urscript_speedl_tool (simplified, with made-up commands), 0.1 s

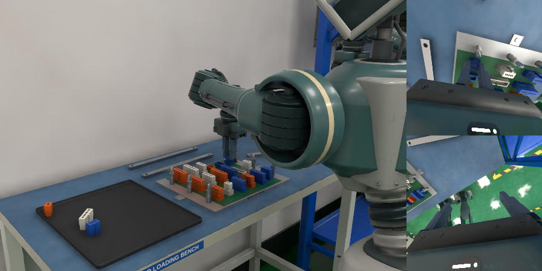R 476 212 1256, 0 100 0, 90 0 43, 110. L 92 440 1240, 0 100 1, 68 0 -73, 19. Base. Camera 483, 0 29 96, 100 -1 0

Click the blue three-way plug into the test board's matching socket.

right: speedl(in_tool([0.000, 0.000, 0.000, 0.00, 0.00, 0.00]), a=5)
right: rq_move(0)
left: speedl(in_tool([0.008, -0.003, -0.001, -0.07, 0.06, 0.09]), a=5)
left: rq_move(188)
set_base([0.000, 0.000, 0.00])
